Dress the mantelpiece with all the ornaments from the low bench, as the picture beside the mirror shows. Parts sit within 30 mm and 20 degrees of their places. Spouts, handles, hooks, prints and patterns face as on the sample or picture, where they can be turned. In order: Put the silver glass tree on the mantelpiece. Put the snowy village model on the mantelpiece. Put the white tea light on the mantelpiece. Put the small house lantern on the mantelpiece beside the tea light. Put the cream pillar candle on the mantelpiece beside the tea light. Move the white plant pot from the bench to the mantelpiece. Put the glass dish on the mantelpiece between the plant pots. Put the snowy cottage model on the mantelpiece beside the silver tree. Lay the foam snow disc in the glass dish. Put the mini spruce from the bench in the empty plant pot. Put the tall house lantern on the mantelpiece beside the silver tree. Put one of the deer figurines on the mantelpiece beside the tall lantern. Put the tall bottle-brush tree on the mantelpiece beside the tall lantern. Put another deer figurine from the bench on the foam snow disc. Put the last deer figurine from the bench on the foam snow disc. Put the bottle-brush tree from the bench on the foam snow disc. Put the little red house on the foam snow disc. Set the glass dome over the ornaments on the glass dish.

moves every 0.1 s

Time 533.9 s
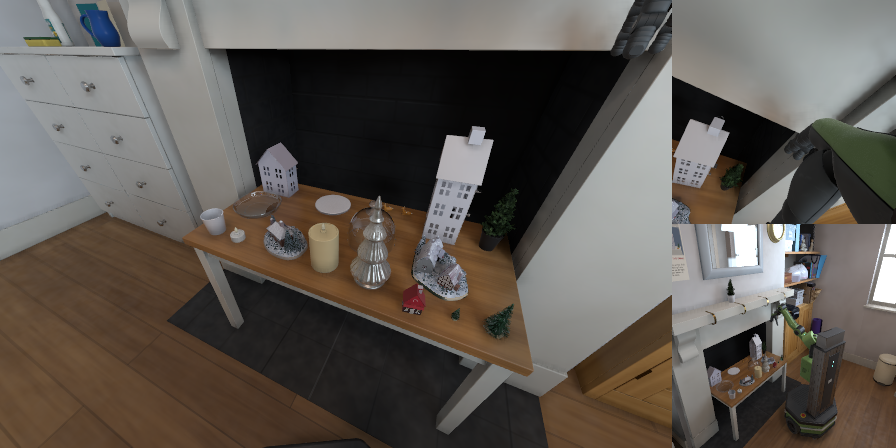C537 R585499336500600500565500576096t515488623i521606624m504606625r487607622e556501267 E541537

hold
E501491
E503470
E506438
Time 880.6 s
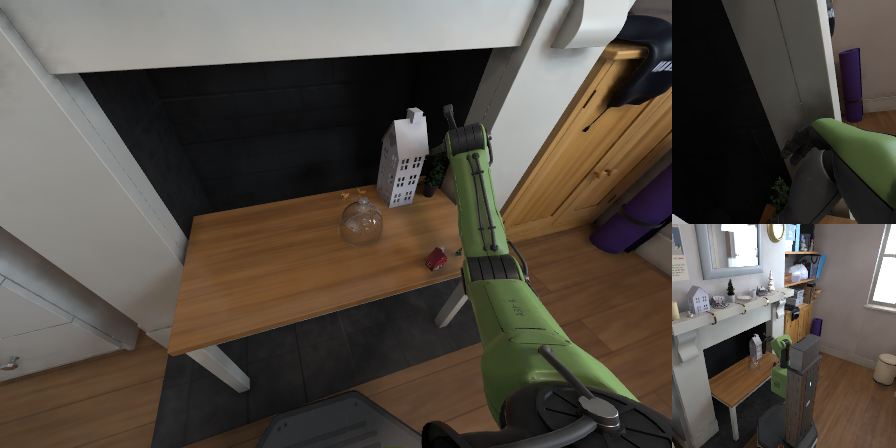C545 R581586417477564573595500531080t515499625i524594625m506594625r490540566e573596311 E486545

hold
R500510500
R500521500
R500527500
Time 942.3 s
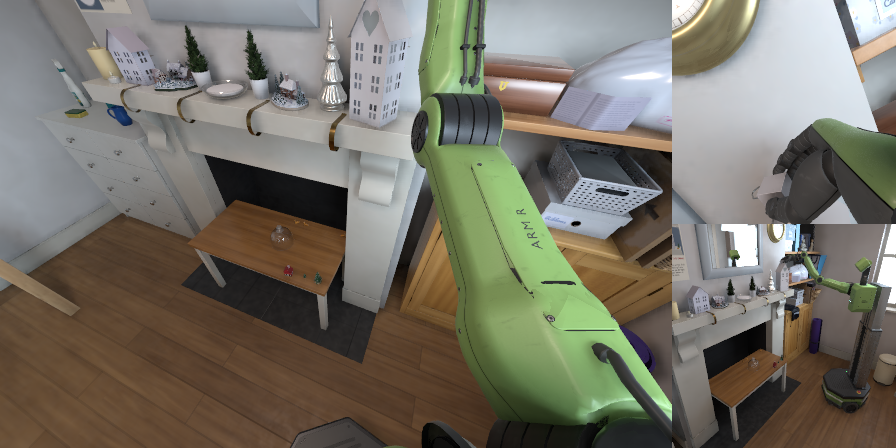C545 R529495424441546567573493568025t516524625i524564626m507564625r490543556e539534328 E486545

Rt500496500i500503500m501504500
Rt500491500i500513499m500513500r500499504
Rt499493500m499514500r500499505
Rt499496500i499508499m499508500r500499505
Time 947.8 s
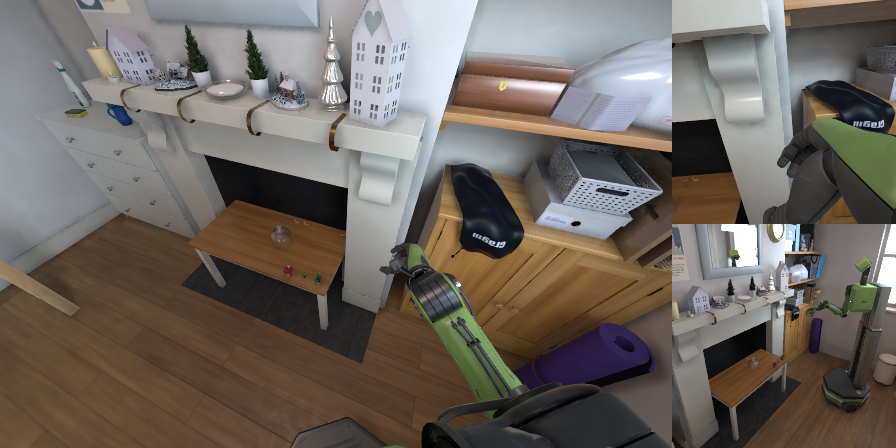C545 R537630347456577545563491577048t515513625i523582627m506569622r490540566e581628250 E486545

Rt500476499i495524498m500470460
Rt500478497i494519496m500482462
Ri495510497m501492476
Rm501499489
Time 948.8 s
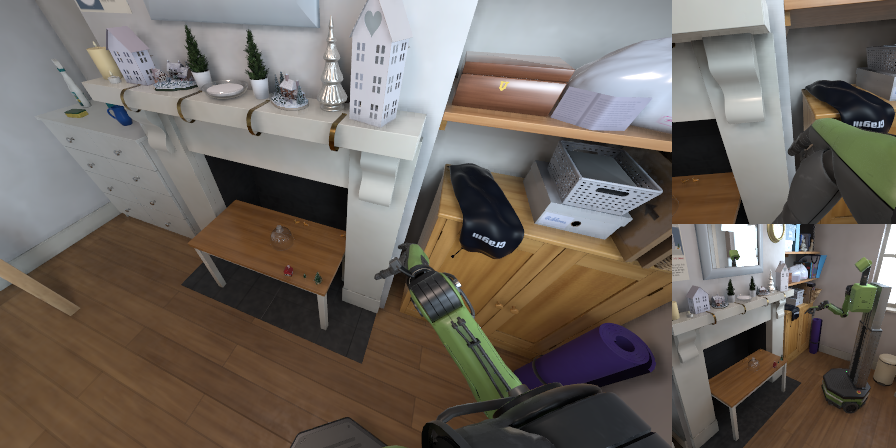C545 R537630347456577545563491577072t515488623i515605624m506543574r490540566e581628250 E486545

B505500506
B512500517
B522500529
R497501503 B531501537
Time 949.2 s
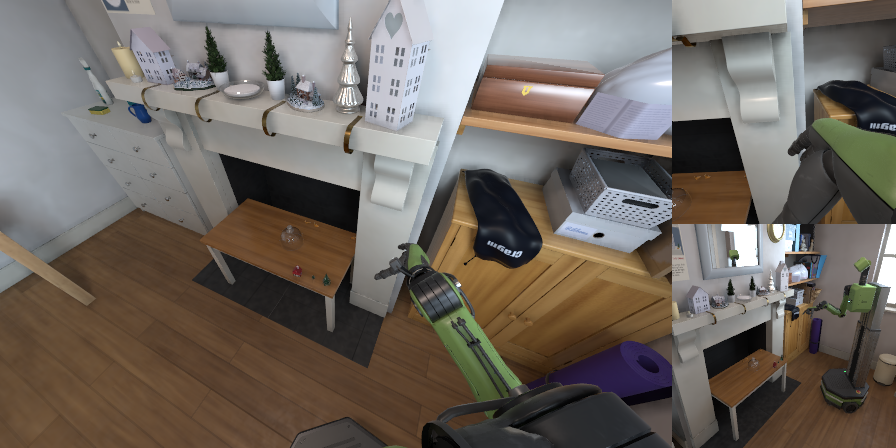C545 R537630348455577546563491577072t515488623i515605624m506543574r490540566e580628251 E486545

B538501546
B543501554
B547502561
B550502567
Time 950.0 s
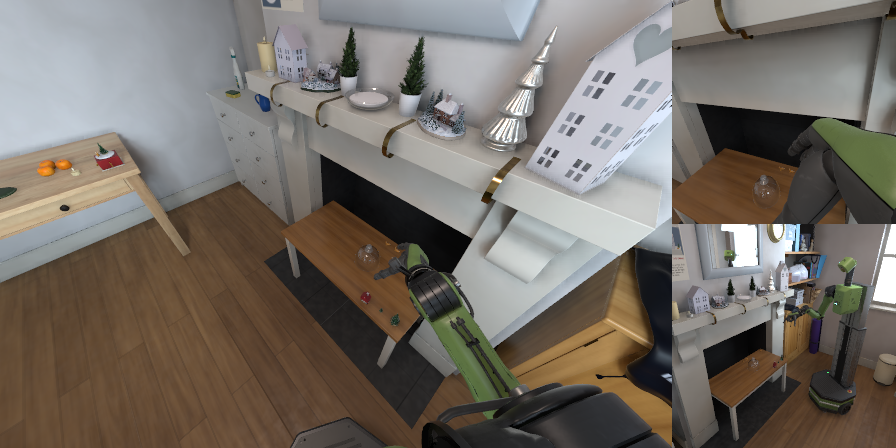C545 R536630347455577545563492577072t515488623i515605624m506543574r490540566e580628250 E486545

B532501546
B524500536
R501499498 B515500523
B507500510
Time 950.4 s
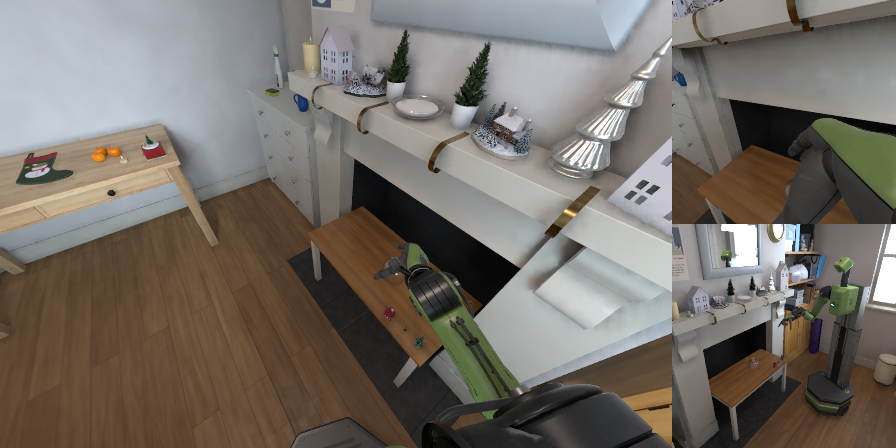C545 R537630347456578545563492577072t515488623i515605624m506543574r490540566e580628250 E486545

R502499497 B507499500
B517499491
B531499482
B544498474
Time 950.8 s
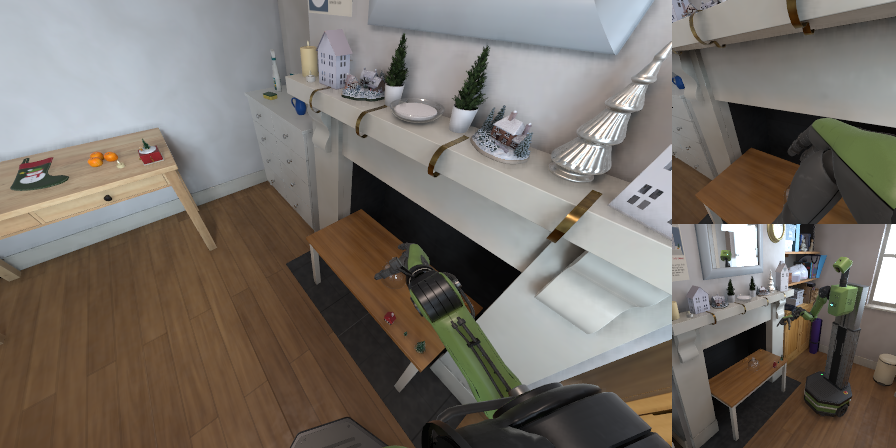C544 R537630348455577546563491577072t515488623i515605624m506543574r490540566e580628252 E486545

R499502504 B553498468
B559498465
R501500499 B561497464
B559497464
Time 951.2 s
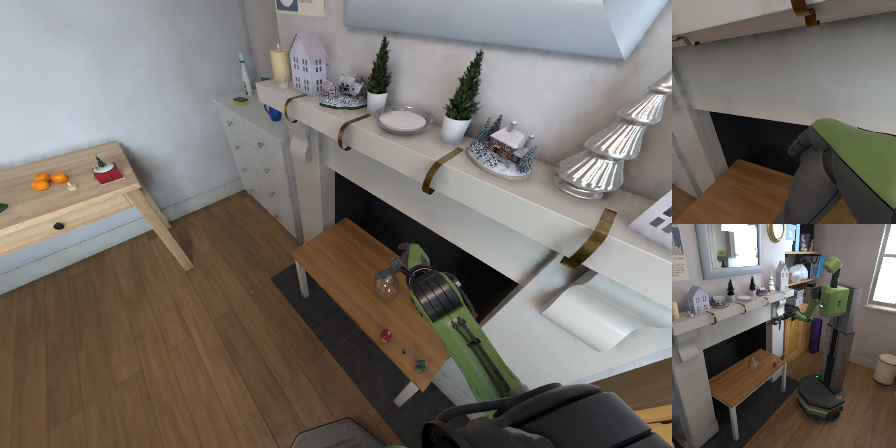C545 R537630347456577545563491577072t515488623i515605624m506543574r490540566e581628250 E486545

B555498469
B547498475
B537499479
B524499487
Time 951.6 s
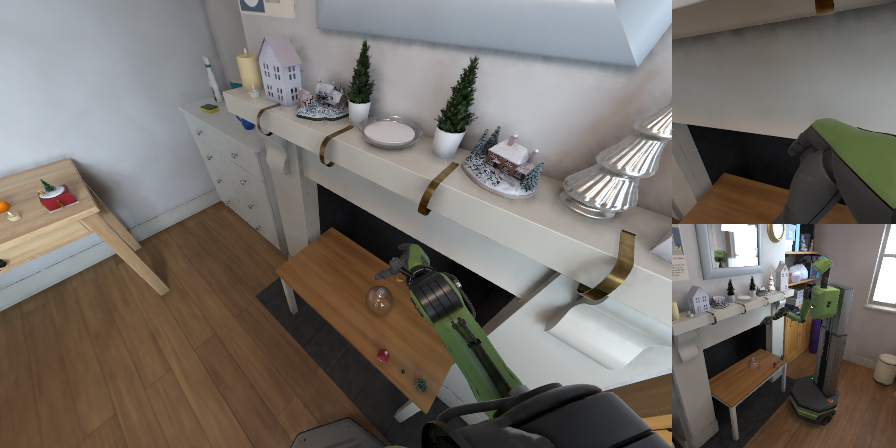C545 R537630347456577545563491577072t515488623i515605624m506543574r490540566e581628249 E486545

R500498498 B510499495
hold
hold
hold
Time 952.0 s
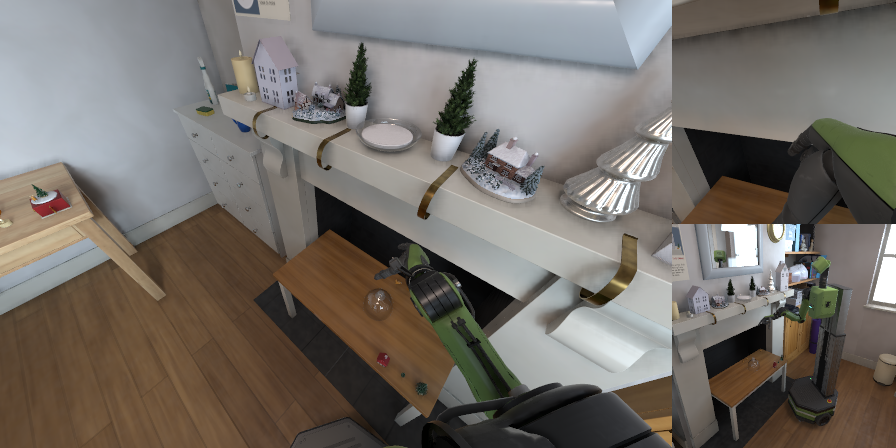C545 R537630348456577545563491577072t515488623i515605624m506543574r490540566e581628251 E486545

hold
B500500500
hold
hold
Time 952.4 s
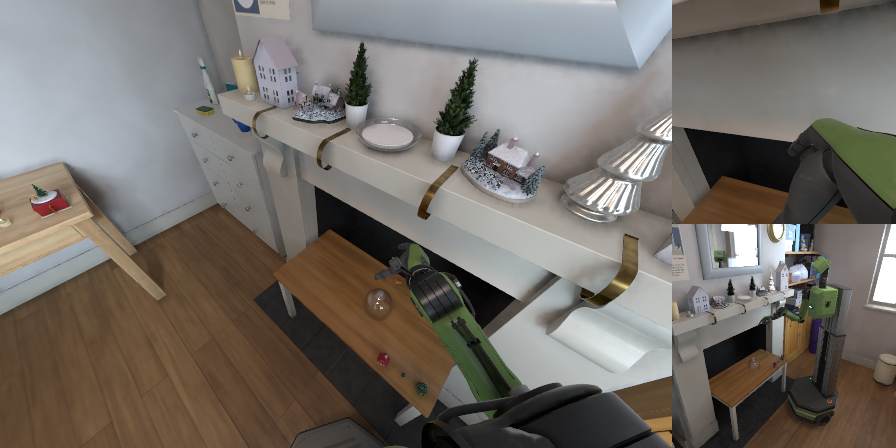C545 R537630347456577545563491577072t515488623i515605624m506543574r490540566e581628250 E486545

hold
hold
R500502500
R500505500e500505500
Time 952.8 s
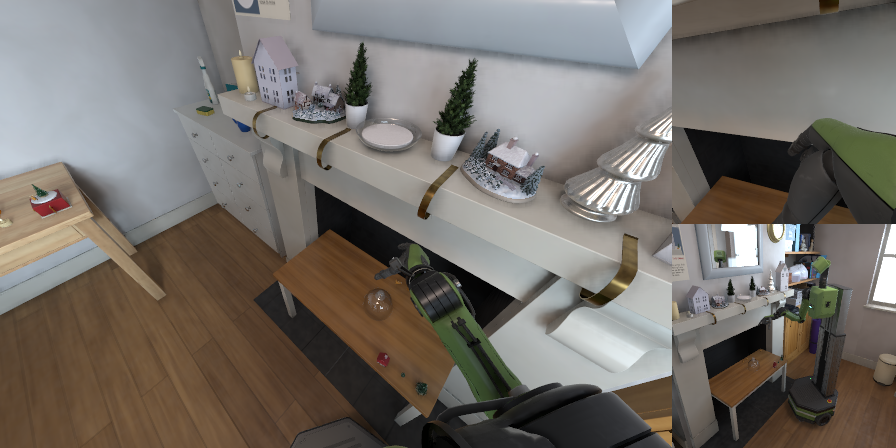C545 R537630347456577545563491577072t515488623i515605624m506543574r490540566e581628250 E486545

R500508500e500509501
R499511500e499513501
R499514500e499515500
R500517500e500518500
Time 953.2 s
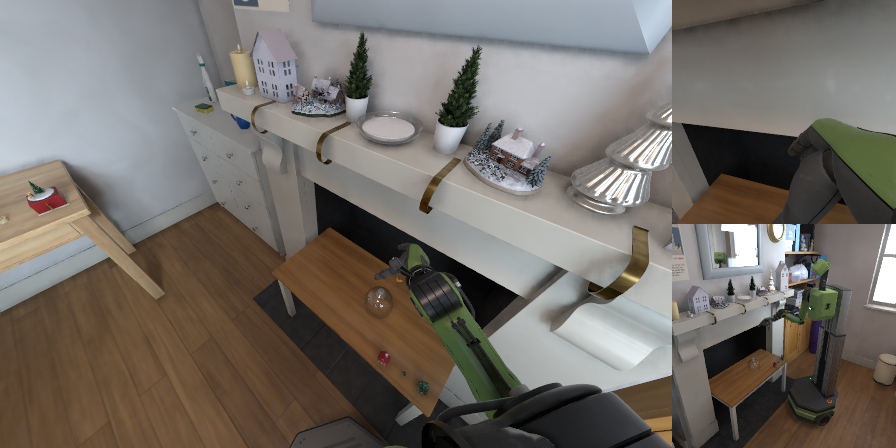C545 R537630347456577545563491577072t515488623i515605624m506543574r490540566e581628250 E486545

R500520500e500520500
R500523500e500521498
R499526500e500521497
R499526499e500522497
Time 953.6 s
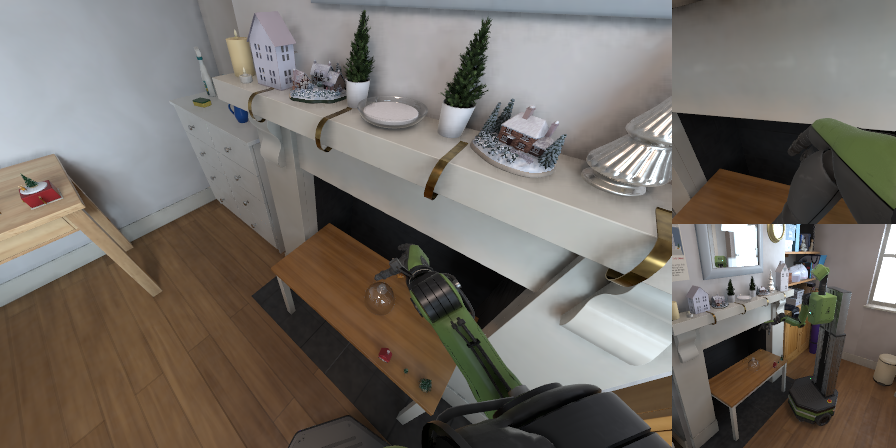C545 R537631347455577545563491577072t515488623i515605624m506543574r490540566e581628250 E486545

R499523499e500522499
R500522500e500522500
R500521500e500522500
R499522500e499522500
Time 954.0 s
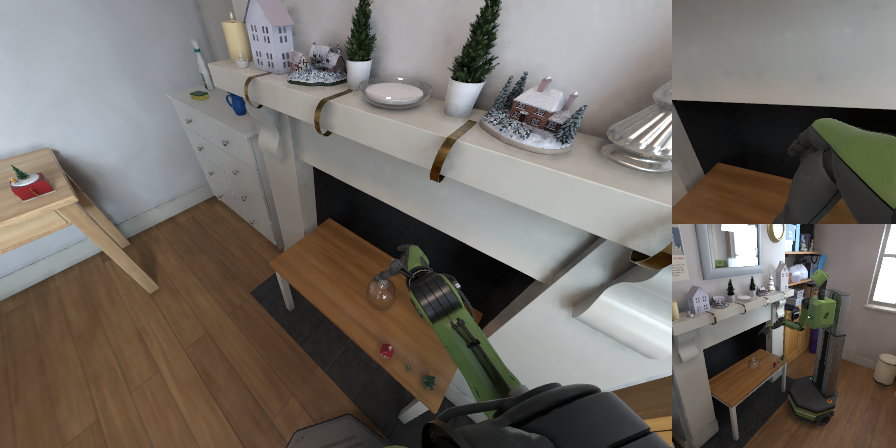C545 R537631347455577545563492577072t515488623i515605624m506543574r490540566e581628250 E486545

R499522500e499522500
R499522500e500522500
R500522500e500522500
R500522500e500522500
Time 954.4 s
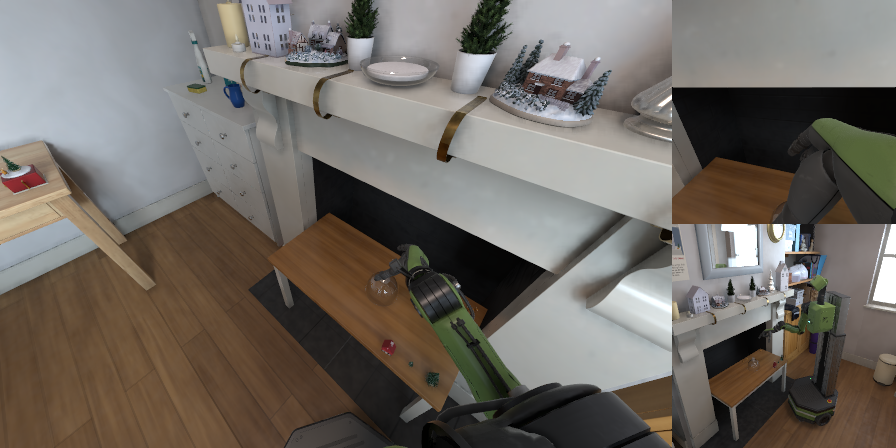C545 R537631347455577545563492577072t515488623i515605624m506543574r490540566e581628250 E486545

R500523500e500522499
R499523499e500522499
R499523499e499522499
R499523500e499522499
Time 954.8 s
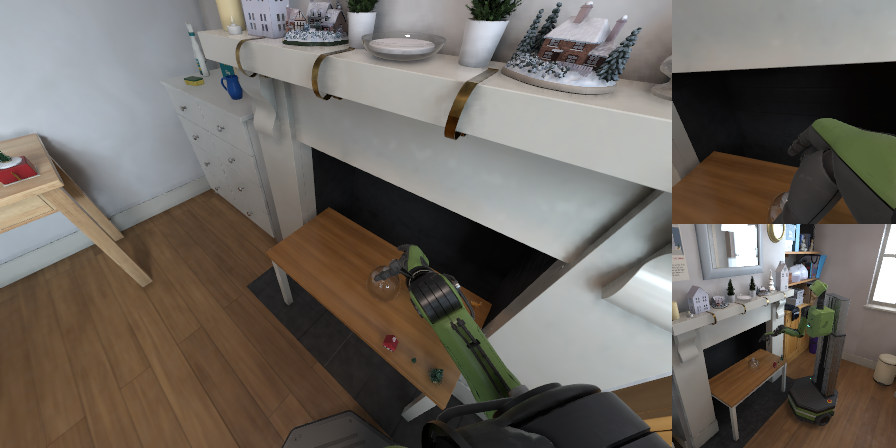C545 R537631347455577545563492577072t515488623i515605624m506543574r490540566e581628250 E486545

R500522500e500522500
R500522500e500522500
R500522500e500522500
R499523500e499522500
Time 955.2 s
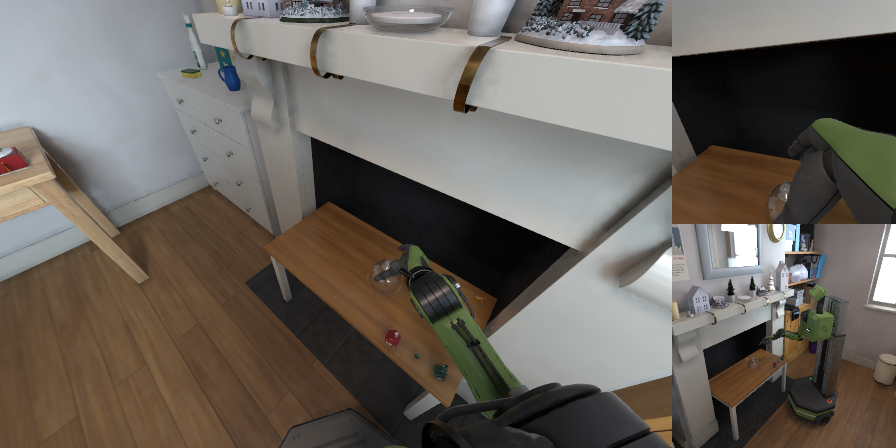C545 R537631347455577545563492577072t515488623i515605624m506543574r490540566e581628250 E486545

R499523500e499522500
R500523500e500522500
R500522500e500522500
R499521499e500522500
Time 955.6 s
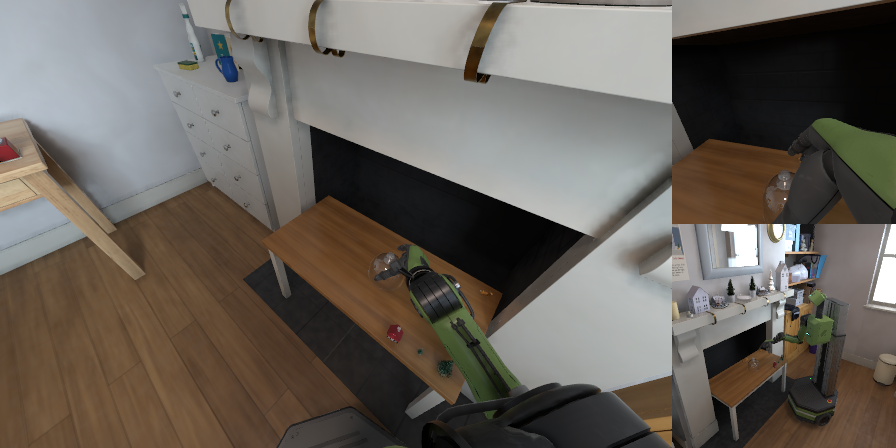C545 R537632347455577545563492577072t515488623i515605624m506543574r490540566e581628250 E486545

R499522500e499522499
R500522500e500521500
R500522500e500521500
R500522500e500522500
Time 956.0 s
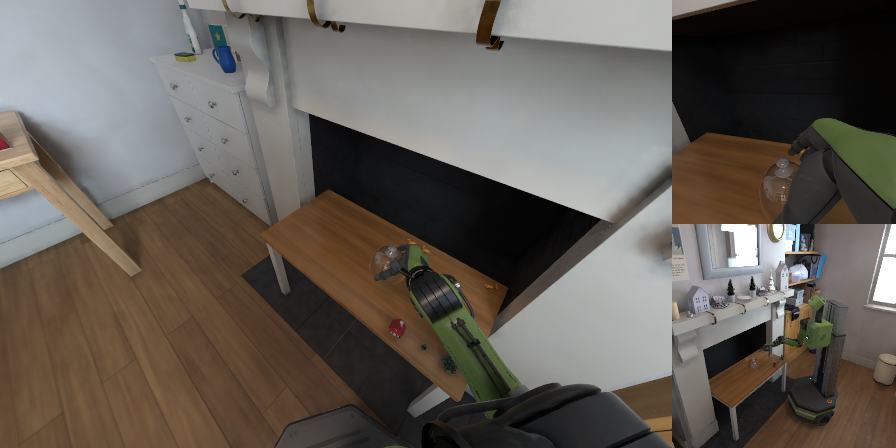C545 R537631347455577545563491577072t515488623i515605624m506543574r490540566e581628250 E486545

R499523500e499522499
R499523500e499522499
R500522500e500522500
R500522500e500521500
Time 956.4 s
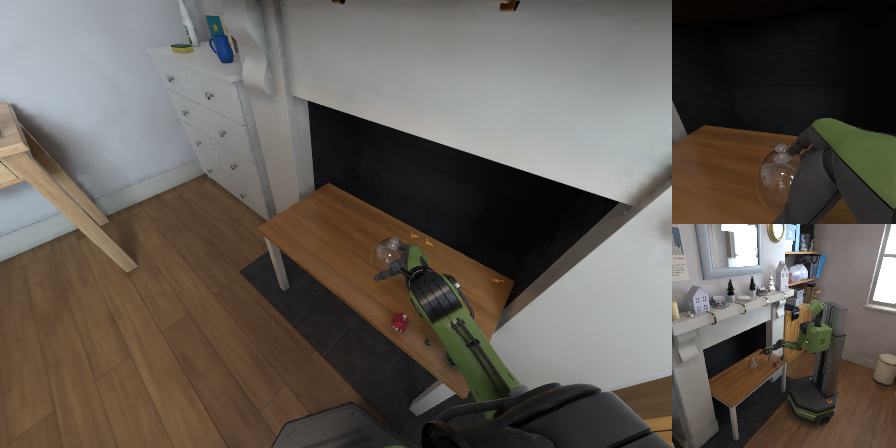C545 R537631347455577545563492577072t515488623i515605624m506543574r490540566e581628250 E486545

R499522500e500521500
R499520499e500521500
R500516499e500521502
R500513500e500518503
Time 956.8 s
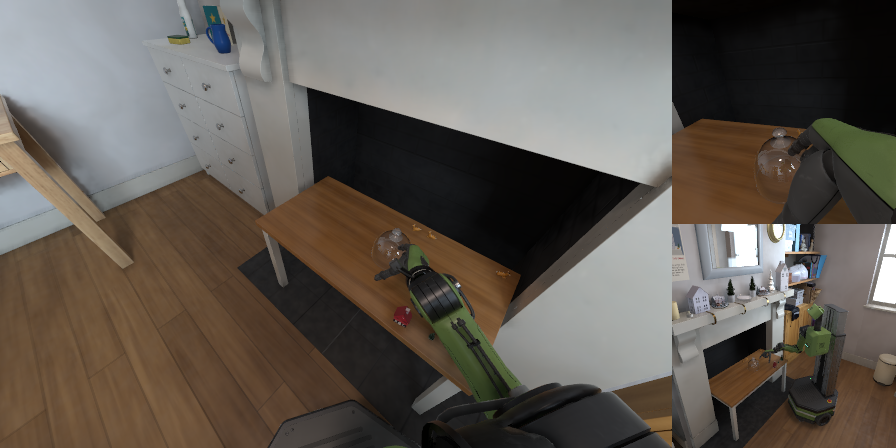C545 R537630347455577545563491577072t515488623i515605624m506543574r490540566e581628250 E486545

R500510501e499512501
R500507500e500506500
hold
hold
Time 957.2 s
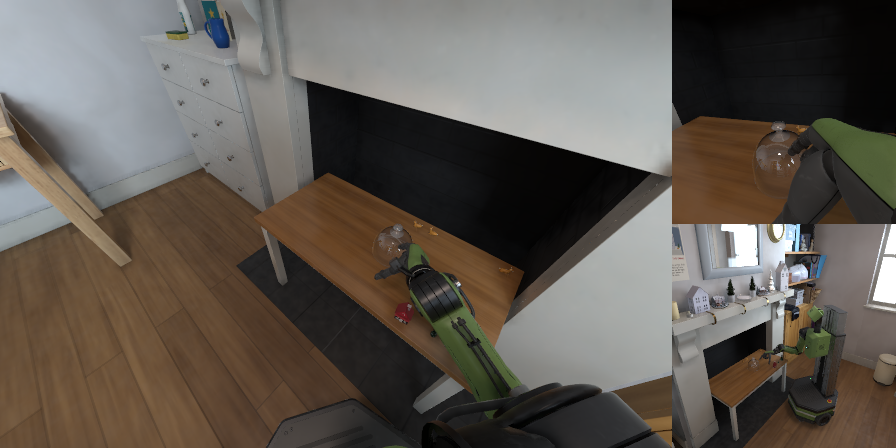C545 R537630347456577545563491577072t515488623i515605624m506543574r490540566e581628250 E486545

hold
hold
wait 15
R509501507499502496500t500510502i500489502
R519501515497504492500t500516501i500482498
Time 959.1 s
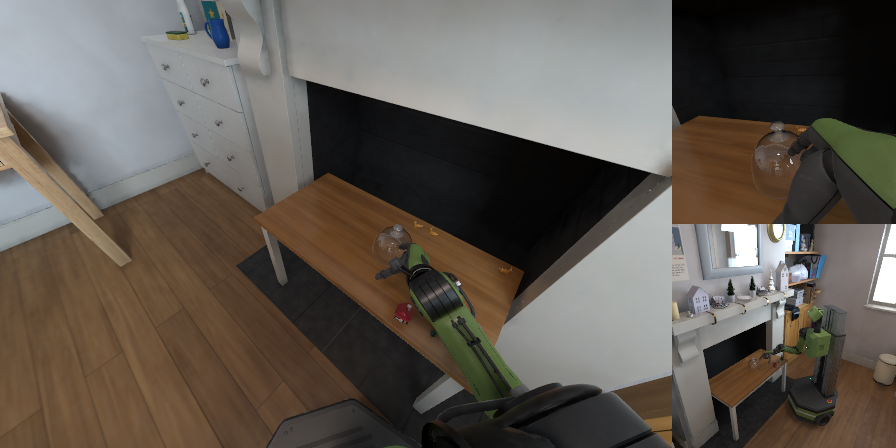C545 R539630348458579545564490576068t515490623i515602624m506543574r490540566e581627252 E486545

R528501523495505489500t500515498i500484496
R535502529494506486500t500511494i500487487
R539503532493506485500t500511487i501489485
R540503533492505485500t501511485i502490488
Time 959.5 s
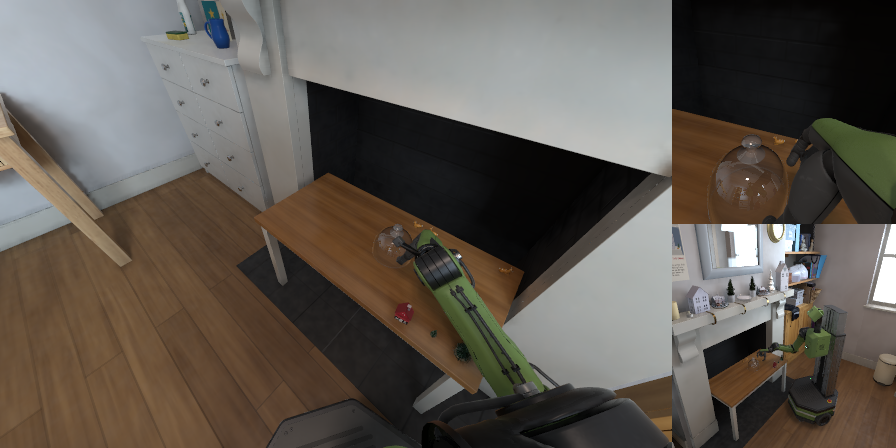C545 R553632360477589540567484572037t515509618i515579613m506543574r490540566e583624264 E486545

R539505535491504486500t501512488i501490495
R538507537489503488500t501512494
R535510537489502490500t501509498
R533511536488500492500t500502500i500496500
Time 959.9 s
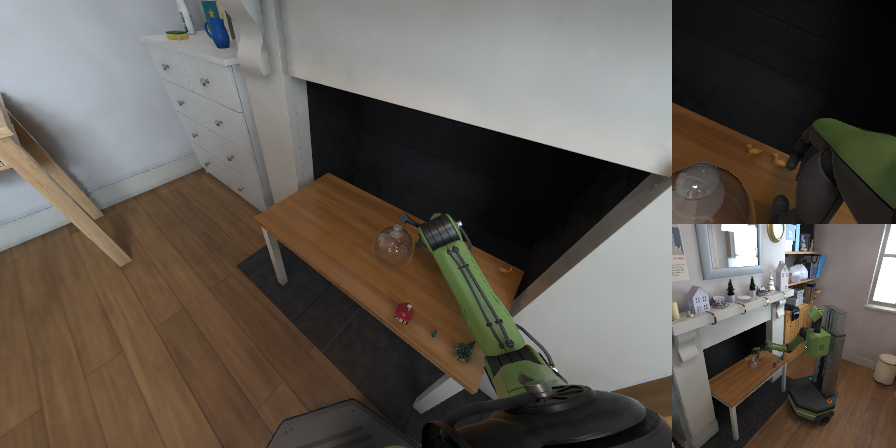C545 R570636375496596526568484572018t517524606i517570608m506543574r490540566e580620280 E486545

R530512535488499493500t500499500
R527513532489499495500t500499500i500498500
R524514527490499497500t500503500
R521514524491498498500t500501499i500498499
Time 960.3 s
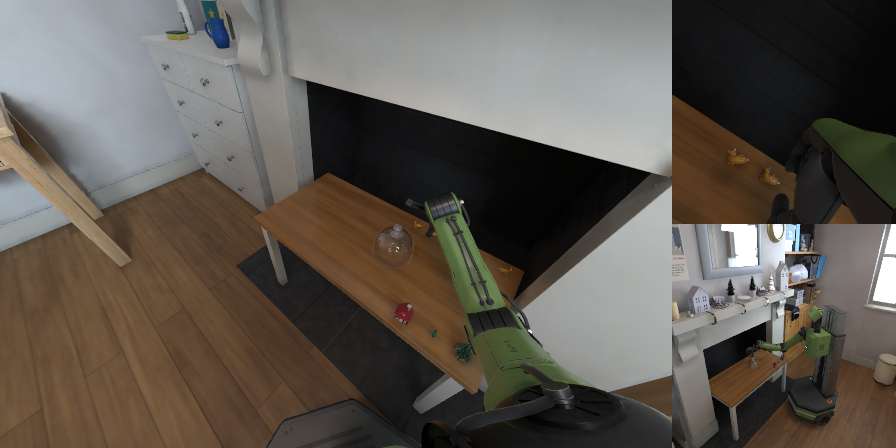C545 R582642389503600508566492575016t517524606i517567608m506543574r490540566e574614295 E486545

R516512518493498499500t500506498i501493497m500500498r500500498
R511509512495499500500t500501500i500498500m500501500r500500501
R506505506497499500500t501505499i501496499m500500498r500500499
Rt500499501i499504501m500500501r500500501
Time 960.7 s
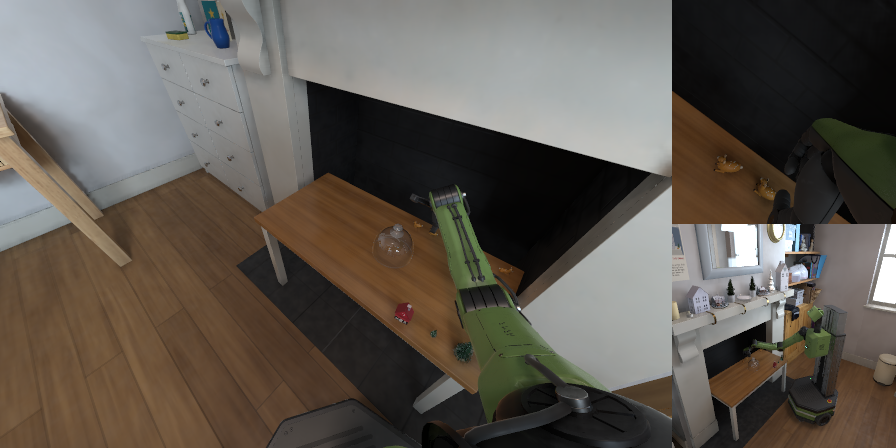C545 R587646395503600499564498577011t517528606i518564607m506544573r490540565e571609302 E486545

Rt500499501
hold
Ri500501501
hold
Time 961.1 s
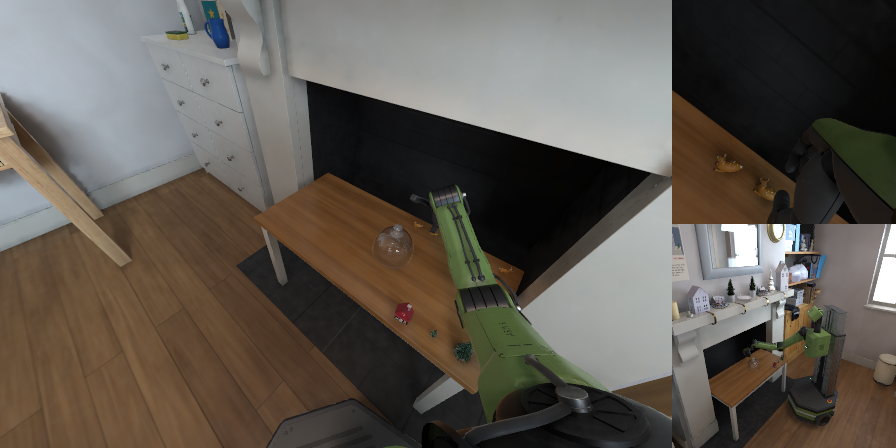C545 R587646395504600499564498577013t517527606i517567608m506543574r490540566e571609302 E486545

R500506500
R500516500501501502500
R499522501
R500520500
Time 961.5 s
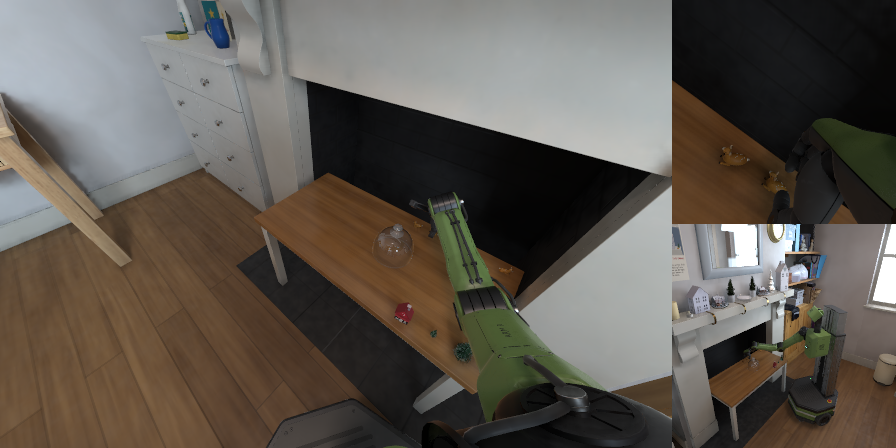C545 R587653395502600500564499576013t517527607i517567608m506543574r490540566e570610301 E486545

R500515500501500501500
R499512500
R499508500
R500503500500500500500
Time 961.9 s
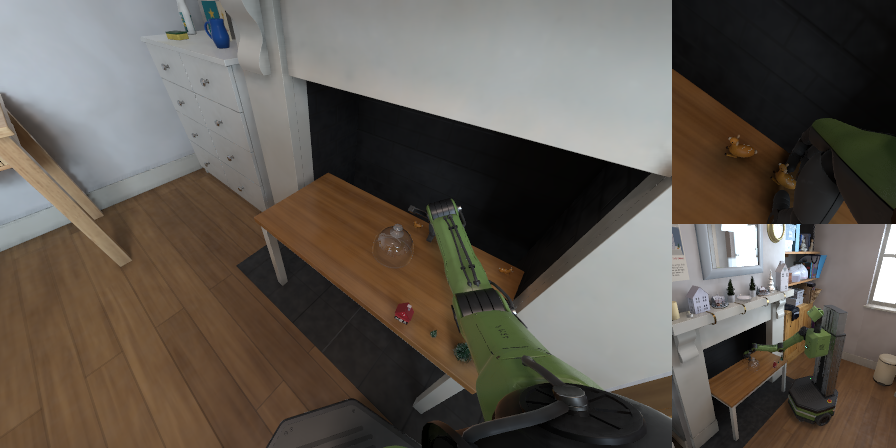C545 R587657395501600501564499577013t517527607i518567608m506543574r490540566e570611301 E486545

hold
R500501500
Rt500505500i500495500
hold
Ri500495500
Ri501495500
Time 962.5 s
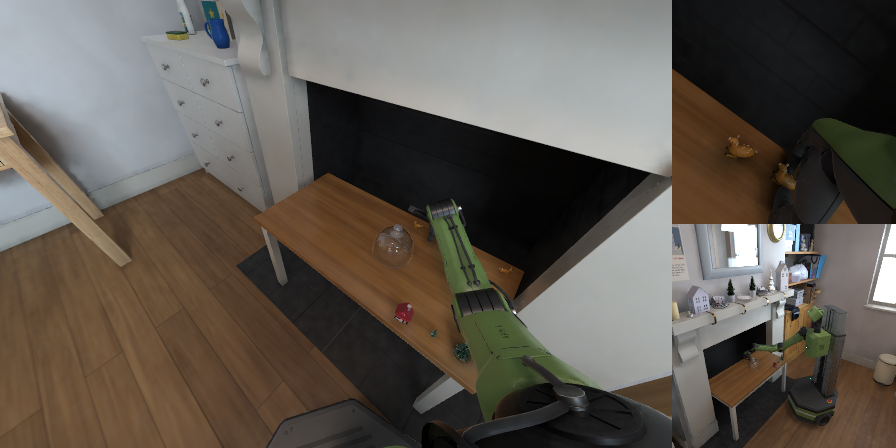C545 R587657395501600501564499576007t517531606i518562608m506543574r490540566e570611301 E486545

Ri501495500
Rt501502500i501495500
Rt500503500i500495500
Rt501500499i500499499
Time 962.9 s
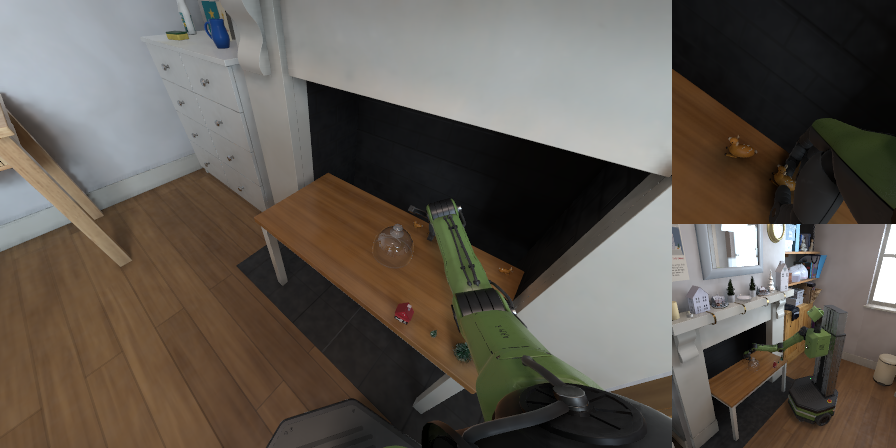C545 R587657395501600501564499577003t517533607i519558608m506543574r490540566e570611301 E486545

Rt500502498i500498498m500500498r500500498
Rt501503498m500500497r500500497
Rt500504499i500497499m500500497
Rm500500497r500500497
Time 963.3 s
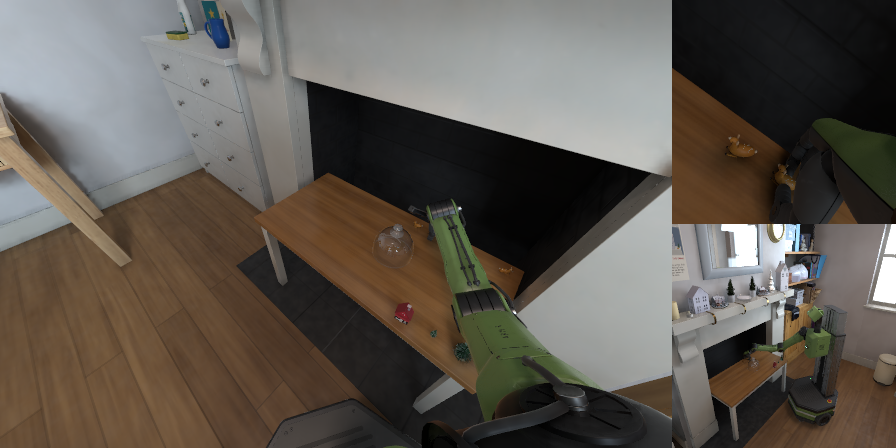C545 R587657395501600501564499577002t518533606i518558607m506543571r490540563e570611301 E486545

Rm500500497r500500497
Rm500500497
Rm500500497r500500497
R500497500
